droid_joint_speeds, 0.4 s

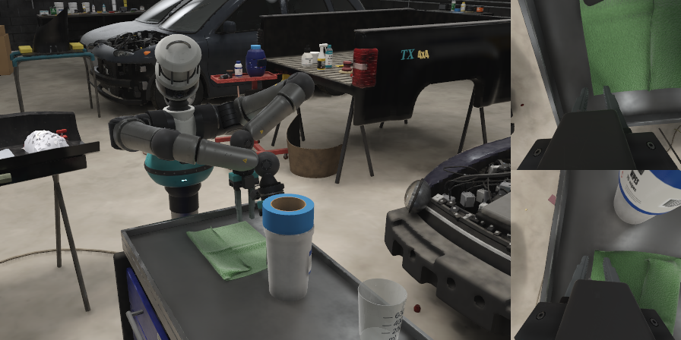R joints 99 -4 -108 58 89 -67 60, 553 87 1137, 38 2 -93, 7 -100 0, 28. L joints 125 33 -127 126 102 -60 81, 326 85 1138, 8 0 -100, -2 -100 0, 28. Torso joints 412. Camera 1620 -517 1828, -84 41 -36, 44 90 -1

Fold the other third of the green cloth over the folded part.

[-0.04, 0.00, -0.01, -0.01, -0.01, 0.03, -0.02, 0.71, -0.13, 0.00, 0.04, -0.01, -0.12, -0.02, 0.06, 0.71, 0.001]
